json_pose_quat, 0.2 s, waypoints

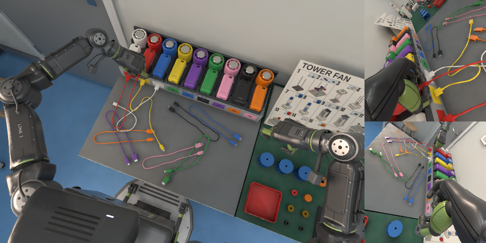R 429 -350 221, 0 0 -100, 28 96 1, 26, tips 16 19 106, 16 75 108, 6 44 74, -10 40 66, -21 39 60. L 556 190 96, 9 -10 -99, 1 99 -10, 2, tips 18 -34 106, 18 -58 107, 7 -45 63, -11 -42 56, -22 -42 51. Base. Camera 167 -133 951, 30 10 -95, 35 -94 1
{"right": {"position": [0.429, -0.350, 0.221], "rotation": [0.002, 0.144, 0.990, 0.002], "gripper": 0.026, "thumb": [0.016, 0.019, 0.106], "index": [0.016, 0.075, 0.108], "middle": [0.006, 0.044, 0.074], "ring": [-0.010, 0.040, 0.066], "little": [-0.021, 0.039, 0.060]}, "left": {"position": [0.556, 0.190, 0.096], "rotation": [0.044, 0.001, 0.998, -0.052], "gripper": 0.002, "thumb": [0.018, -0.034, 0.106], "index": [0.018, -0.058, 0.107], "middle": [0.007, -0.045, 0.063], "ring": [-0.011, -0.042, 0.056], "little": [-0.022, -0.042, 0.051]}, "base": [0.000, 0.000, 0.000]}

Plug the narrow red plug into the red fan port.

{"right": {"thumb": [0.016, 0.018, 0.106], "middle": [0.006, 0.044, 0.073]}, "left": {"position": [0.559, 0.191, 0.095], "rotation": [0.065, -0.009, 0.998, -0.021], "gripper": 0.000, "thumb": [0.019, -0.048, 0.099], "index": [0.021, -0.044, 0.098], "middle": [0.007, -0.044, 0.063], "ring": [-0.011, -0.043, 0.056], "little": [-0.021, -0.041, 0.052]}}
